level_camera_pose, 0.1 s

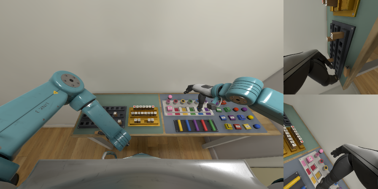R 272 423 283, 1 100 0, -29 0 96, 96, tips 15 -12 123, 21 106 124, 4 106 125. L -241 558 176, -77 63 -10, 13 0 -99, 14, tips 15 -26 124, 15 -67 126, 6 -44 74. Base. Head 0 53. Camera 625, 0 80 61, 100 0 0
R568606321501600500471500596096t500500500i500500500m500500500 L440639294423563490513500401014t500500500i500500500m500500500 B500500500 E500500

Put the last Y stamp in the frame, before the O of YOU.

L437645293422562489513500401014t500501500
